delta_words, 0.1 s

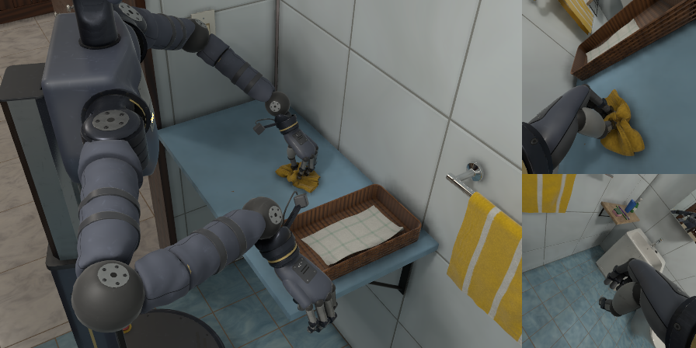R 96 896 661, 0 100 0, 81 0 -58, 26, tips 15 26 125, 21 68 125, 4 67 125, -12 68 122, -28 70 109. L 119 1130 1332, 1 100 -1, -73 2 68, 4, tips 14 -32 125, 21 -52 126, 3 -51 126, -12 -47 122, -28 -49 110. Base. Camera 1152, 0 65 76, 100 0 0

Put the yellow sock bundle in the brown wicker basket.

R right 1 open 1t500500500i500501500m500501500r500499500l500500500 L left 1 up 3 away 1 tipaway 0 close 4t506456476i497526487m502515492r500499500l500500500
